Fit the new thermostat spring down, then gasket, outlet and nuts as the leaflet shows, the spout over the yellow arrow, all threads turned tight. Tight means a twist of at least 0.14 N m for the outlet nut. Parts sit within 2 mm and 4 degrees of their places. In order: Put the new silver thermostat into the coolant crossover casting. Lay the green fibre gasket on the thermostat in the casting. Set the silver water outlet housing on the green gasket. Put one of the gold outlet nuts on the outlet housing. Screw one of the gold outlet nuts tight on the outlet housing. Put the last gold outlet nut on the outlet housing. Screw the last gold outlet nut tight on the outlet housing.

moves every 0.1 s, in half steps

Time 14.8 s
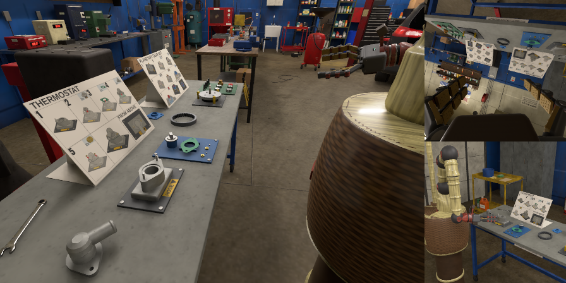C530 R592540452414524546461529412132e640422403

R499496497500500500460
R481494497504496491460
R449490493509492475460
R420486490512486460500
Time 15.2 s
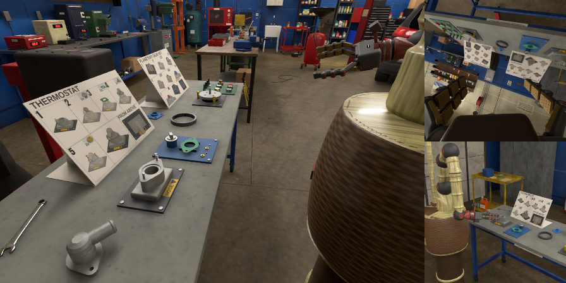C530 R585539452415531543468536412132e635418401

R405484488515482452500
R404482489514478449500
R406482490513474451460
R410480491512472453460
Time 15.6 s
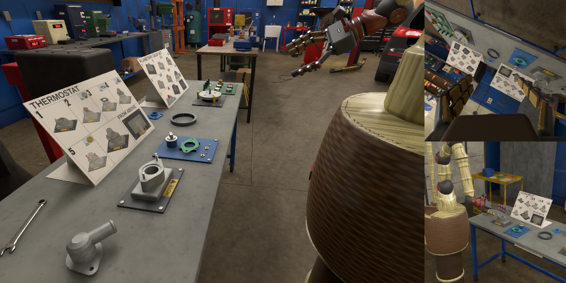C530 R565537451424556534498549413105e612403389

R410482491511470457460
R407480491511466457460
R406480490509464458460
R400478491509462458468
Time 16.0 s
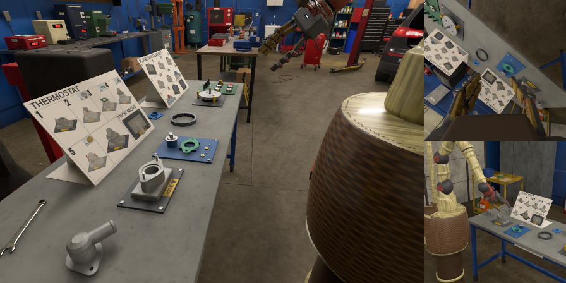C530 R546533450438576521533549420068e598395378

R394478490510458459500
R388476491511454462500
R390476489509452465500
R391478490509452468500
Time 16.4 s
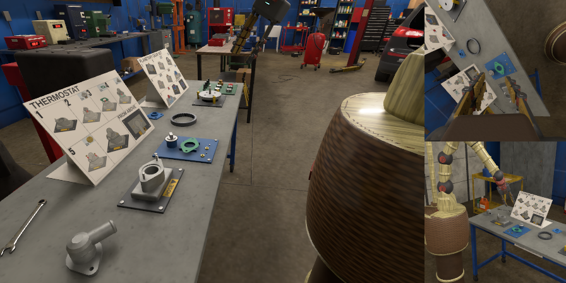C530 R522529449457590509569539439050e586391378

R394478490510454471500
R394478490509454475500
R397476489508452477500
R396476491510452478500
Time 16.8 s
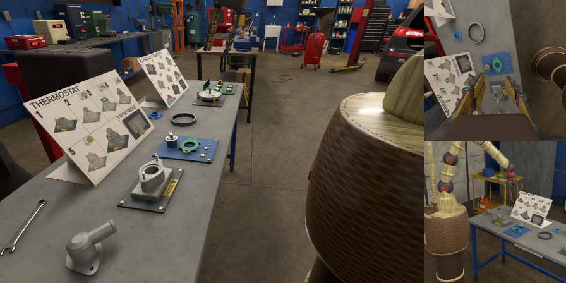C530 R500525448473596503591526468050e573393381

R395478493510452481500
R393478492508452481500
R394478490506452480500
R395476493506452480500
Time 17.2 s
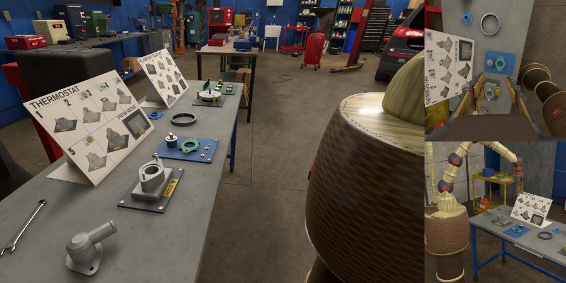C530 R477522447488599501599512502050e557400385

R395478493505452482500
R403480494503456485500
R418482494502462487500
R448486495499474490500
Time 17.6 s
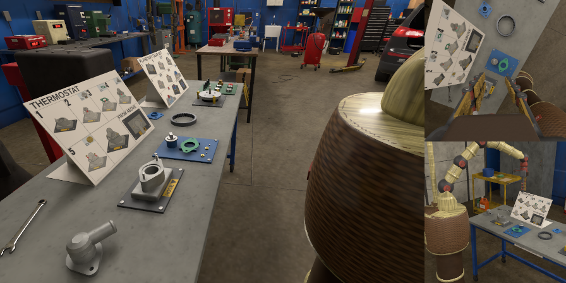C530 R460519447499600500596501529050e541410388

R479492498
hold
R507496500
hold
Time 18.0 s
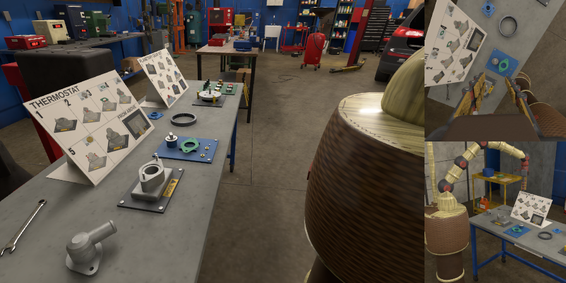C530 R457518446500600500594500534050e539412389

hold
hold
R502502501
R504508501e491522506
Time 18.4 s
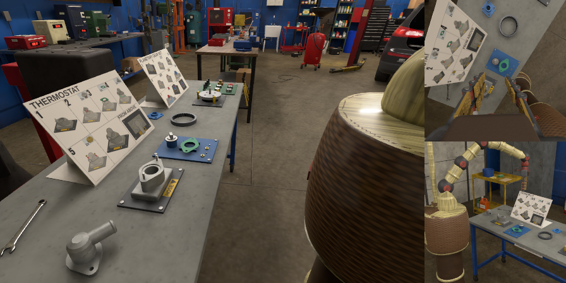C530 R456518446500600500594500534050e538412389

R506518499e491532506
R506528499e491544506
R503534499e488550507
R503544499e488554507
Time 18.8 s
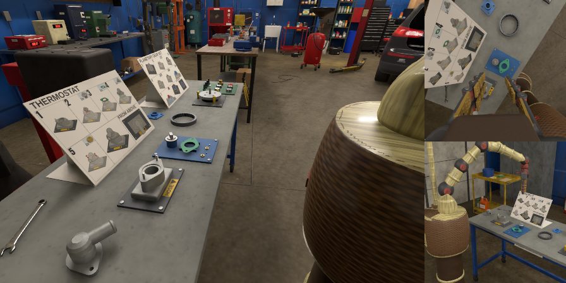C530 R457525446500600500594500534050e538418389

R503548499e487554508
R503542499e488552507
R503536499e491550506
R503536499e491550506
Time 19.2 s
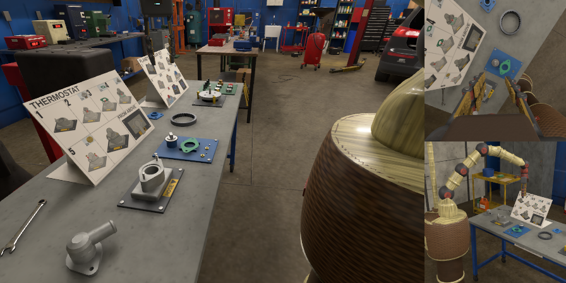C530 R457535446500600500594500534050e538427389

R503536499e490550508
R503534499e490550508
R502532501e491550506
R503534499e491550506
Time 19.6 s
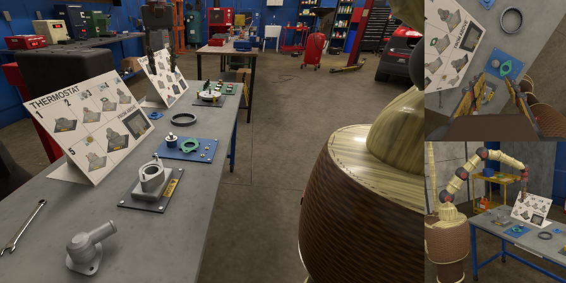C530 R457541446500600500594500534050e538434389

R504536501e491550506
R504538501e491550506
R503534499e491550506
R503534499e491550506
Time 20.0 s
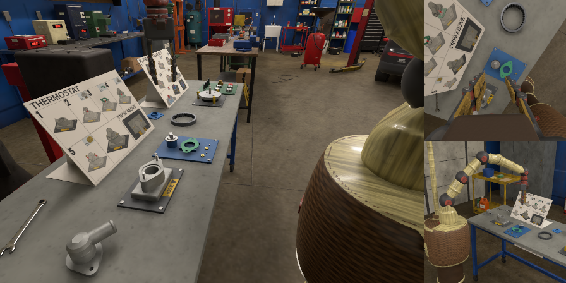C530 R457550446500600500594500534050e538442390

R503534499e491550506
R503538499e491550506
R503534499e491548506
R503534499e491548506
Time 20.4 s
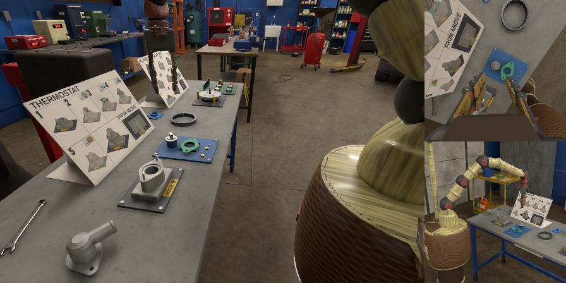C530 R457558446500600500594500534050e538450389

R503532499e491548506
R503534499e491550506
R502536501e491550506
R503536499e491550506
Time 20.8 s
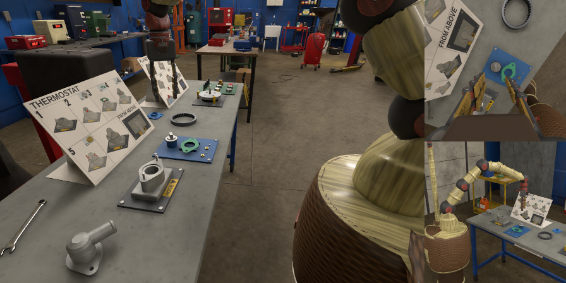C530 R457566446500600500594500534050e538458389

R503536499e491548506
R503534499e491548506
R503534499e491548506
R503532499e492548504
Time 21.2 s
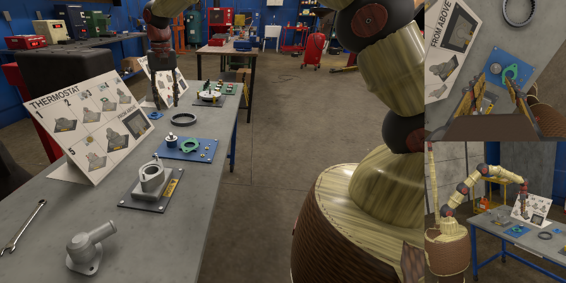C530 R457574446500600500594500534050e538466390

R503534499e492548504
R502534501e491548506
R503536499e491548506
R503532499e492548504
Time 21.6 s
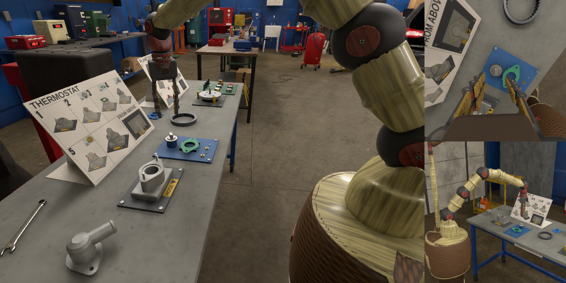C530 R457581446500600500594500534050e538474390

R503534499e492548504
R502534501e491548506
R504534501e491546506
R503530499e492546504
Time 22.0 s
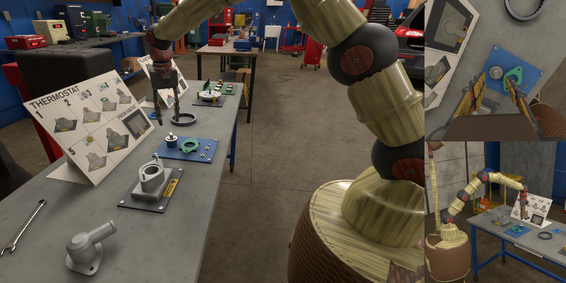C530 R457589446500600500594500534050e538481390

R503524499e495544504
R503516499e495538504
R503506499e494526506
hold
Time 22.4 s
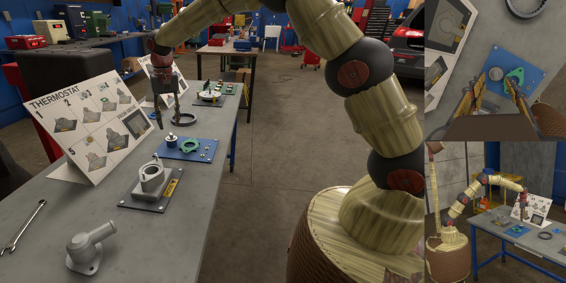C530 R457592446500600500594500534050e538487389

hold
hold
hold
R503502499500498500474
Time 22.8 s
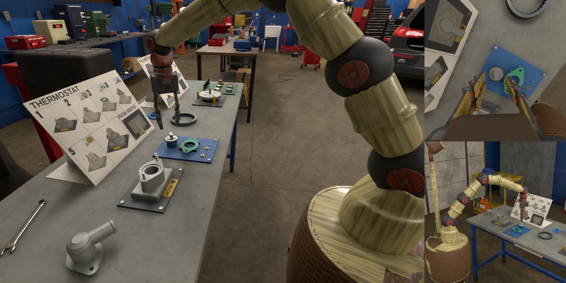C530 R457592446500600500594500534050e538487389

R506516499500490500500
R508532498499480502500
R508540498499482502500
R506536499502488501500
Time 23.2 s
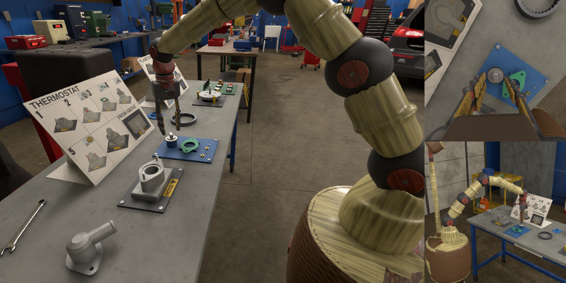C530 R458598446500600499590500543048e538488390

R506532499502494501500
R504528498
R503516499
hold
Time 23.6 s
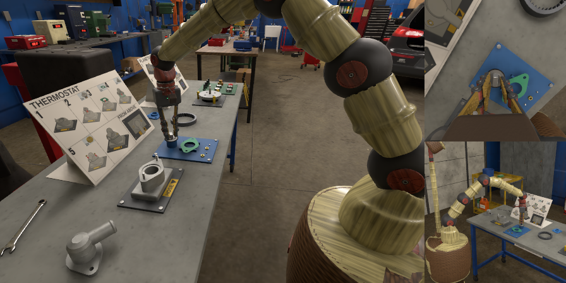C530 R458604446500600500589500546024e536489391

hold
R503498499500500500476
R503498499
hold
hold
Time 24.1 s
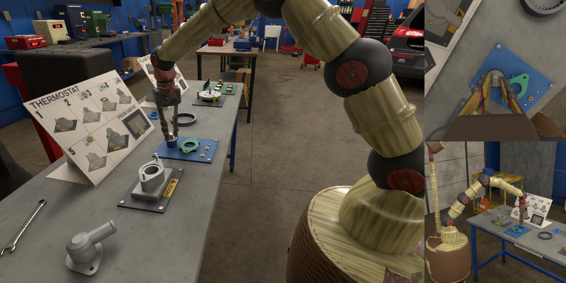C530 R458604446500600500589500546024e536490391

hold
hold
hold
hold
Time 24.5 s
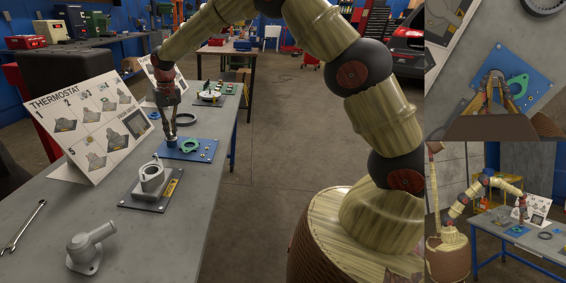C530 R458604446500600500589500546012e536490391

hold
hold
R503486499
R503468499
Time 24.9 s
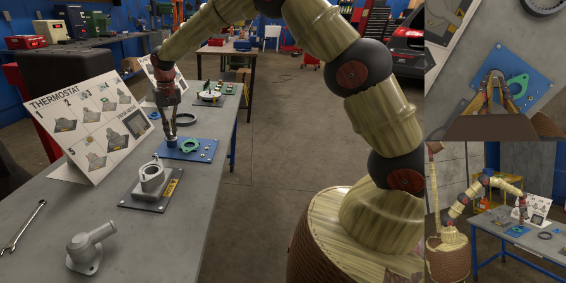C530 R458604446500600500589500546011e537489391

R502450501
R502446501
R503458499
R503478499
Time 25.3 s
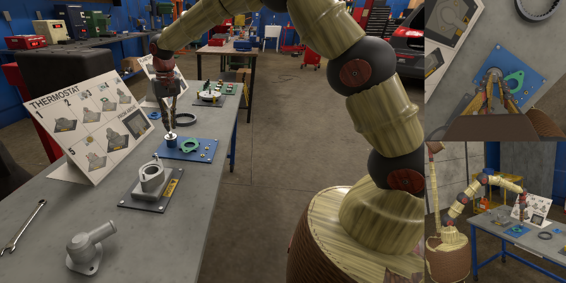C530 R458595446499600500589500546012e539486389

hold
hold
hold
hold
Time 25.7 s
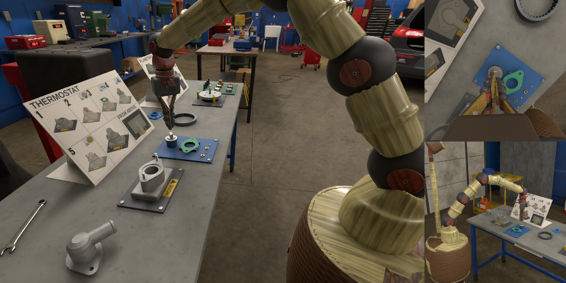C530 R458594446500600500589500546000e539486389

hold
R503496499500500500532
hold
hold
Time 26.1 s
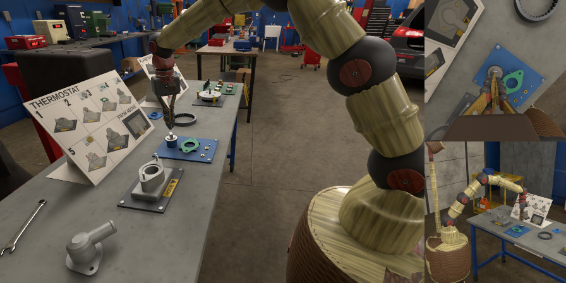C530 R458594446500600500589500546000e539486389

hold
hold
hold
hold
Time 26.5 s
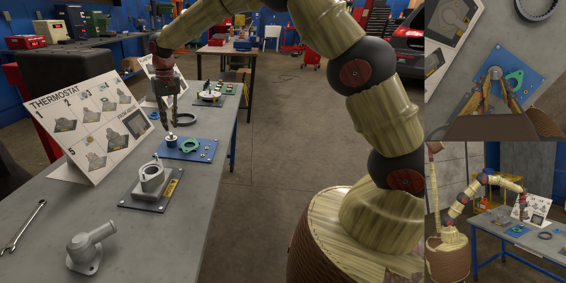C530 R458594446500600500589500546028e539486389

hold
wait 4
R504496501
R506494499
hold
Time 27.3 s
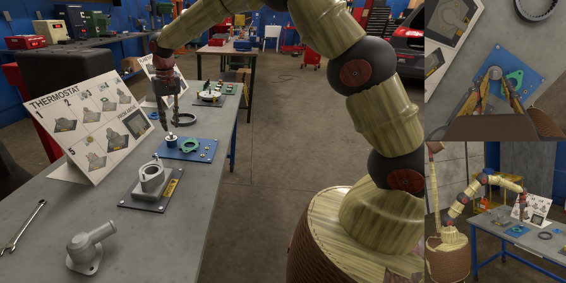C530 R458594446500600500589500546032e539486389

hold
hold
R498518503500502500492
R497538505500506500500
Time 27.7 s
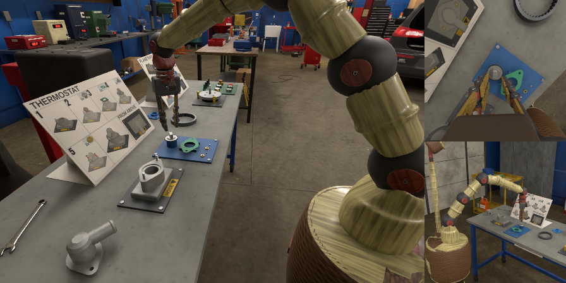C530 R458595446500600500589500545032e539487389

R499550504
R502542501
R503522499
R504506498
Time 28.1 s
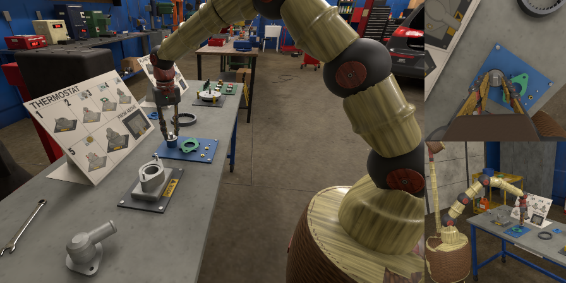C530 R458604446500600500590500543032e536490391

hold
R503496499
R502496501500500500472
hold
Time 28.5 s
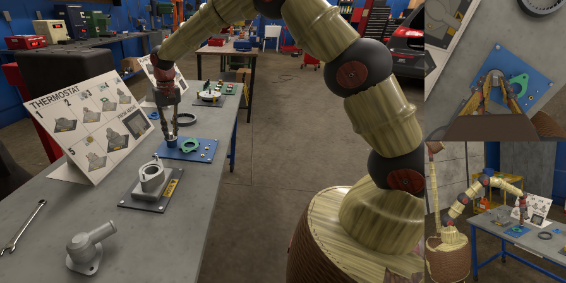C530 R458604446500600500590500543021e536490391

hold
hold
hold
hold
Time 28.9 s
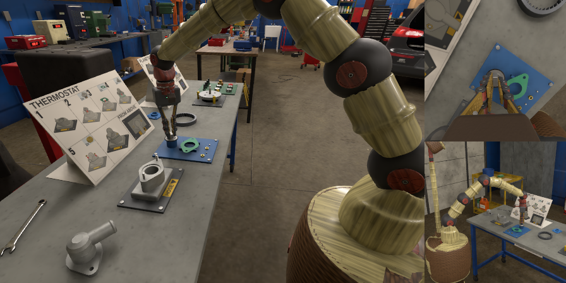C530 R458604446500600500590500543011e536490391

hold
R503494499
R503476499
R503458499
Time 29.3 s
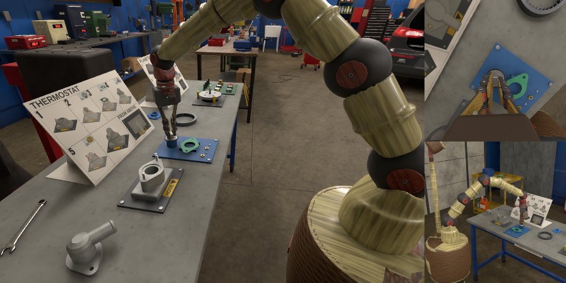C530 R458604446500600500590500543011e537490391

R502446501
R503450499
R503466499
hold
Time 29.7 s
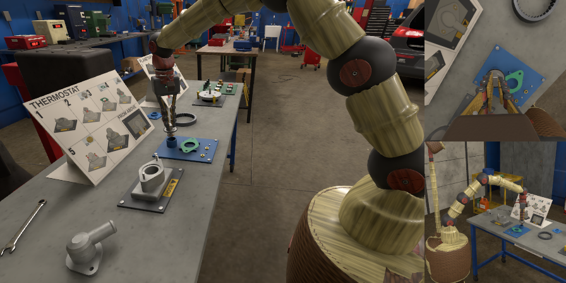C530 R458594446500600500590500543011e539487389

hold
hold
R501468496504506512500
R501440488509512523500
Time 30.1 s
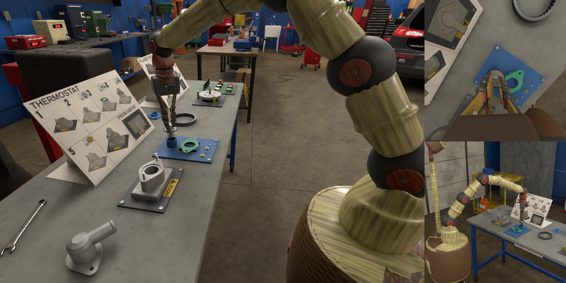C530 R457593446498600501591502542011e540485388

R502420468513516530500
R502430446512520532500
R495450420511522534500
R494468400505524532500
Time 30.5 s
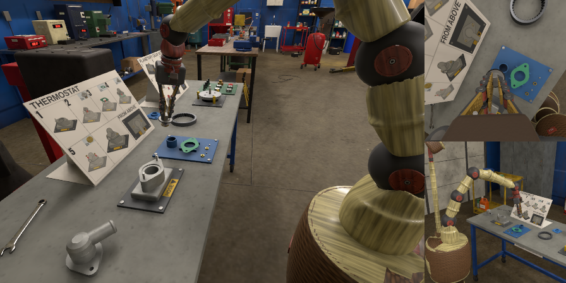C530 R457579436477596512593519530011e555471375

R496484387499526523500
R498488386494526513500
R498494386488528497500
R499496389483528486500
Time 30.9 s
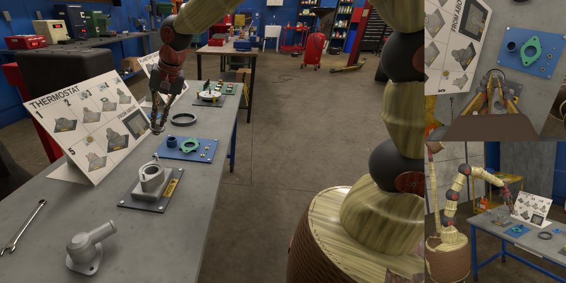C530 R455577413470594516595529512011e562466363

R501498397479528477500
R503500408478526471500
R504500418479524470500
R504506428482522469500
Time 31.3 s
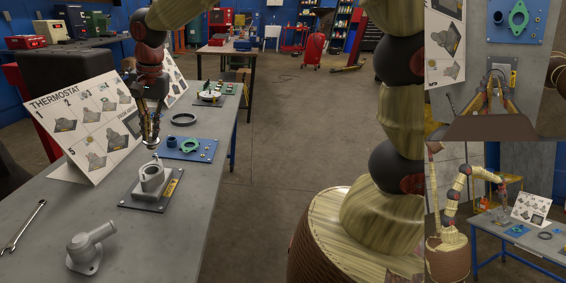C530 R454578395486599508599514493011e555468360

R504520450488514478500
R504530472492508487500
R504522491
hold
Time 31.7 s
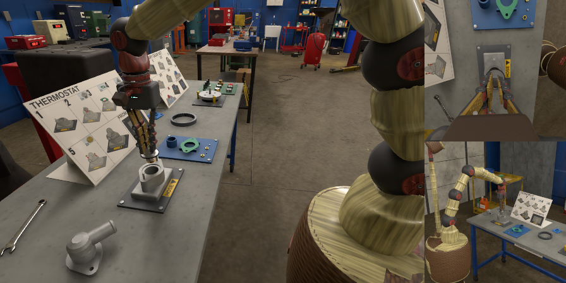C530 R454583386500600500598500483011e548471360

hold
R504496501
R503500499
R503510499
